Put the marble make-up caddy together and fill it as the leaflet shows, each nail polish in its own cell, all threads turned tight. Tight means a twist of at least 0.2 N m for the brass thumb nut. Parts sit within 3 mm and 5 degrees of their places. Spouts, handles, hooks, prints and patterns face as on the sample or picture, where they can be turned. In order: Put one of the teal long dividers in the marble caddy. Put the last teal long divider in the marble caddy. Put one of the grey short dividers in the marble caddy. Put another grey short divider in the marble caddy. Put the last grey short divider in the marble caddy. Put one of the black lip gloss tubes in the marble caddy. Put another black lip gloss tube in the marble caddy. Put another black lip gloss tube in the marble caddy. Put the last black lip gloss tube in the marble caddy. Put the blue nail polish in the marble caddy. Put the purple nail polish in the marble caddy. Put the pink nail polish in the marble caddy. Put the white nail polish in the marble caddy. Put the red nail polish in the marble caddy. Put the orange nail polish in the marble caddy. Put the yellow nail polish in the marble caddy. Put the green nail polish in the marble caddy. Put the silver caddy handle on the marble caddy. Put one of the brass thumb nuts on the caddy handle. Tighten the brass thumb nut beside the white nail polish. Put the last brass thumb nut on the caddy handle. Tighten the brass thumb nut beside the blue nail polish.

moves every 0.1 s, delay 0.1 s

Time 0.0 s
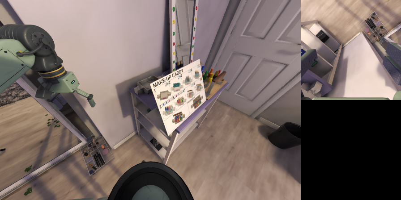C544 R423577322500600500400500500120e419540235

hold
R500497500
R500490500e500491500
R500483500e500482500
R500479500e500477499
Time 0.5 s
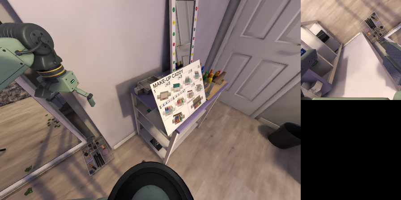C544 R423577322500600500400500500120e420541235

R500484500e500483499
R500492500e500491500
hold
hold
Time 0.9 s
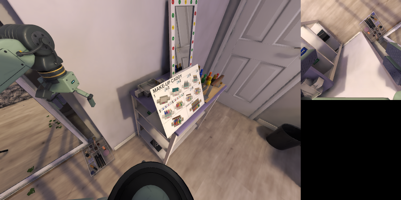C544 R423577322500600500400500500120e419540235

hold
hold
R505497502500502500460
R512493504500504500460e497503508
R524487507500507500460
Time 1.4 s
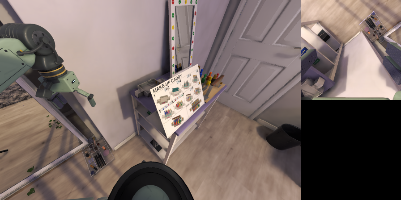C544 R425577323500600500400500501118e420540235

R533482511500509500460e498500521
R541478513500512500460e500497528
R546476515500514500460e501496534
R549476515500515500460e503495538
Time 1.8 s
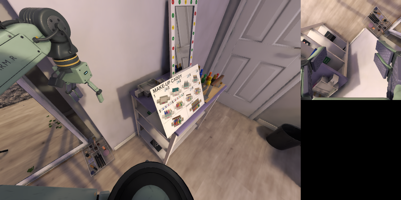C544 R439569327500600500401500516087e419540243

R550477514500515500460e503499542
R550480513500515499460
R552484511500516499460
R553489510500517500460
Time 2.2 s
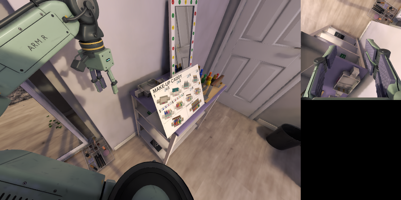C544 R459560333500600500407500537050e420539259

R555492508500518500500e516488533
R556496507500518499500e517489533
R557498506500519499500
R556500505500518499500e519498541
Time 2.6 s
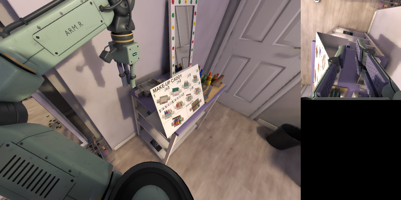C544 R482557336500600500419500559015e426534273

R556500505500518500500e522498541
R557500505500519500500e526495539
R555501505500519499500e529493535
R556502504500518499500e531494534
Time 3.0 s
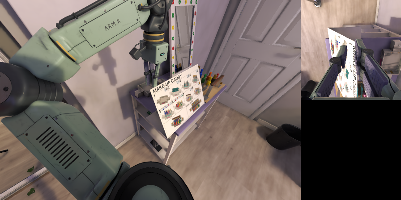C544 R505557339499600500438499578015e435532290

R556504503500518499500e533495533
R556506502500518500500e535496532
R555508501500517499500e536498530
R555510500501516499500e538507534
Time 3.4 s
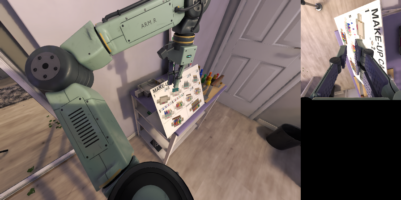C544 R528559340499600499459500591015e449529304

R556513498501517499500e541515537
R556515497500517499500
R553515497500516500500
R549514497500515500500
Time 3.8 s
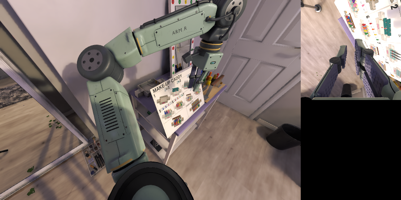C544 R551564339500600499482500598015e466533318

R544513497501513499500e536503514
R532510498500509499500e525501508
R520505499500506499500
R509502500
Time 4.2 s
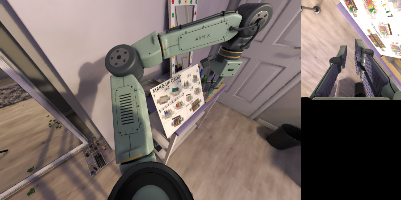C544 R567569338499600500498500600015e481534324

hold
hold
hold
hold
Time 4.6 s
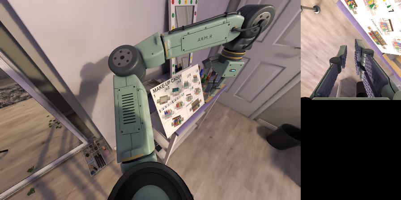C544 R568569338500600500500500600015e483535325

R501500501501499500500
R503500504503496500500
R506500509506491500500e505500501
R509500514509486500500e509502503
R512500519512482499500e512501503
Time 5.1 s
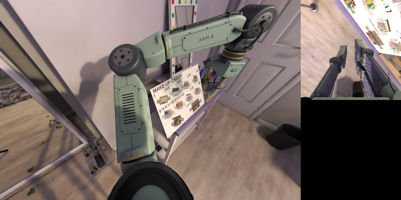C544 R569569340500600504494496600015e484534325

R515498523515478498500e514499502
R518495526518475495500e517499502
R521492528520472493500e518500502
R524488530522469489500e521498501
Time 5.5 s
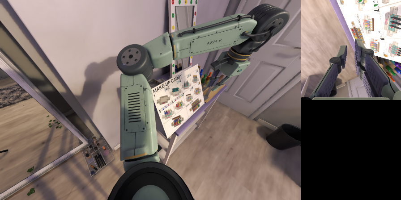C544 R575568349498597523465478591015e490535326

R526483529523468486500e522498500
R527478528525469482500e523498500
R528474526525470479500e523499500
R529470523525472475500e523498499
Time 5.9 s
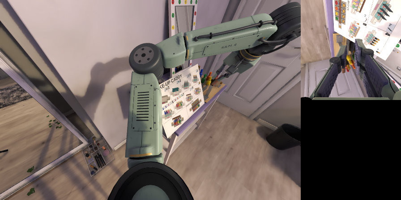C544 R585562361499586552426464557015e499534327

R530468519525474473500e523499498
R529466514524477471500e522499497
R527465510522481471500e521499497
R525464506520484471500
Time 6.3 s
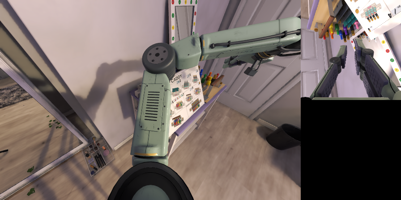C544 R597550369501564577403484515015e509534326

R522468503518488474500
R519472501516491476500
R515477499512493480500
R512481498509495484500
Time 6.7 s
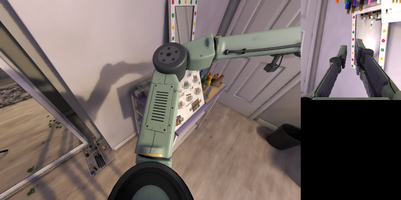C544 R606536371505540591402520497015e516533325

R508487498507497490500
R504493499504499495500
hold
hold
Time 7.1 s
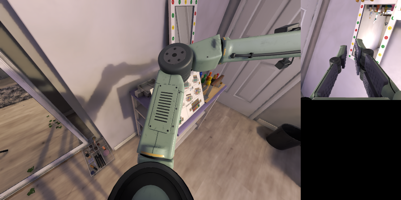C544 R610530370506530595407536494015e519533324

hold
hold
Re504514507
Re512533514
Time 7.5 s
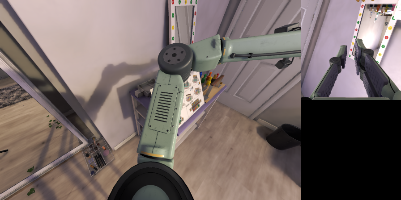C544 R610530370506530595407536495015e519533324

R501501500e518545516
Re522549513
Re524546508
Re525545504
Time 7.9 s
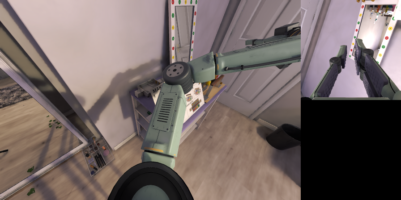C544 R610530370507531595407536495015e525549329

Re527545500
R500500500501500500500e529542496
Re530541492
Re531537488
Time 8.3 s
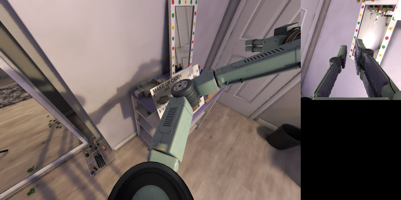C544 R610530370507531595407536495015e536566330

hold
hold
hold
hold
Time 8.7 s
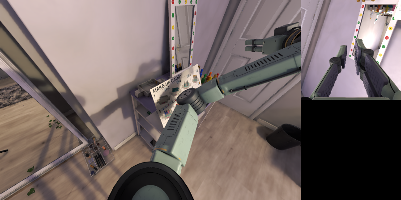C544 R610530370507530595407536495015e544576327

Re541537472
Re542538471
Re581566433
R501508500499499501500e574554430
hold
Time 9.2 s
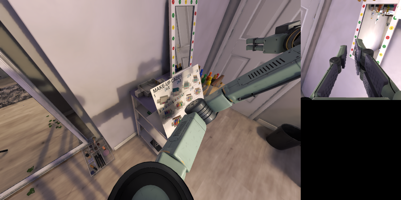C544 R610529370508530595407537496015e559588316

hold
hold
hold
R499502498499499499500
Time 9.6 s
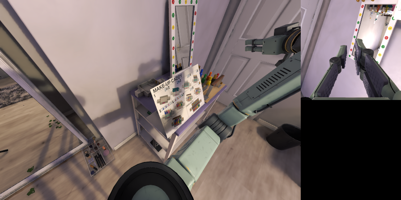C544 R610530370506530595407536495015e567593307

R496504497497497498500
R492508494493494496500e509497490
R488511491490491494500e515497482
R485515487488489493500e518498477
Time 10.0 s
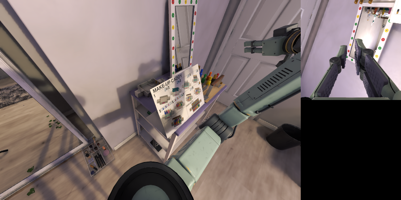C544 R608532369503534594408538489015e568593305

R483516486488488493500e518497476
R483517486487487492500e519495473
R483517486486487492500e519491472
R483517486486487492500e519490469
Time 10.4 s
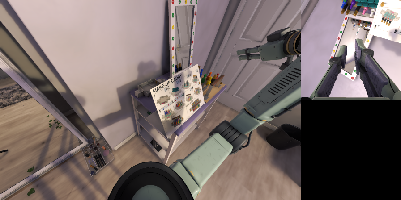C544 R601538364494550587416545468015e576592296

R483517486486487492500e519488466
R483517486487487492500e517488466
R483517486487487493500e515484468
R483517486487487493500e513481470
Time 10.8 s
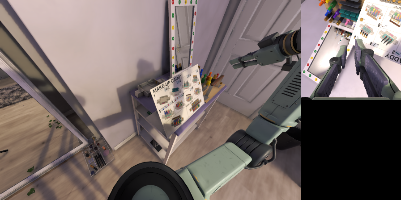C544 R594545358487566574429546446015e583588283

R483517485486487492500e511479471
R483517485486487492500e509478474
R484516486487488492500e506480479
R484516486487488493500
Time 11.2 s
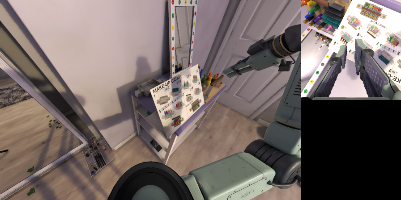C544 R587552352484581557446541427015e588580271

R483515486486487492500e503476481
R483517485486487492500e503474478
R483516485486487492500e501472481
R483515486487487493500e499474486
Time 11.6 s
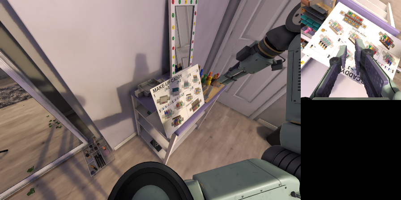C544 R581559346485591538464531412015e590571263

R484517486487488492500e497472488
R484515486487488492500e496469487
R484515486487488492500e495469488
R485515487487488493500e493468491
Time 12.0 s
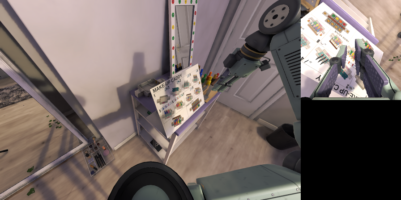C544 R574565340492598518483517403015e589559257

R487513488489490494500e493474494
R491509491492492496500e494481496
R494505495495495498500e496487498
R497503498
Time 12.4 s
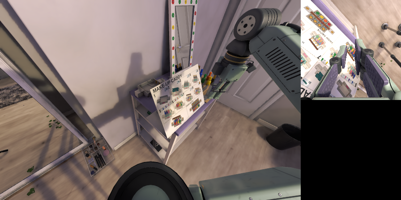C544 R569571335499600502498502400015e586549254

hold
R500500500500500500500
hold
hold
B500499501
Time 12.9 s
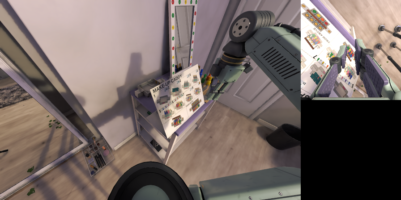C544 R568572335500600500500500400015e586547254

B501497502
B502494503
B503491504
B503488506
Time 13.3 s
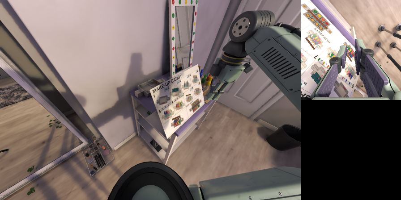C544 R568572335500600500500500400015e585547254

B504486507
B505484509
B506482510
B506479511
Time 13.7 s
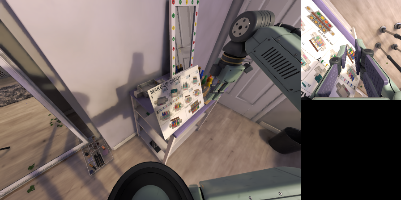C544 R568572335500600500500500400015e585547254

B506477512
B507475514
B508473515
B509470516
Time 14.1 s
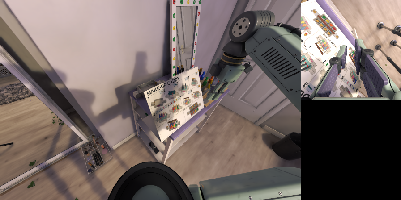C544 R568572335500600500500500400015e585547253

B510468517
B511466518
B511465519
B511463520
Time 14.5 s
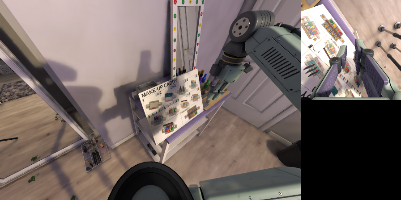C544 R568572335500600500500500400015e584547253

B512461521
B512460521
B513458523
B513458523
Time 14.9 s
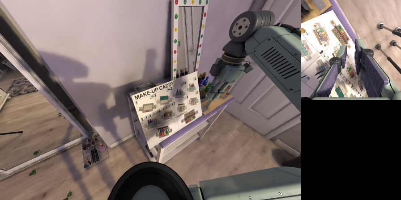C544 R568572335500600500500500400015e584547253

B514456524
B514454524
B514454525
B515453526
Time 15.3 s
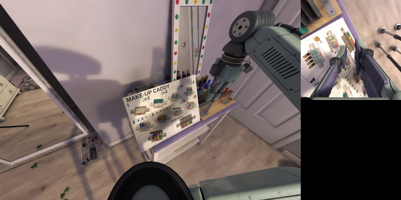C544 R568572335500600500500500400015e584547253

B515452526
B515452526
B515451526
B515452526
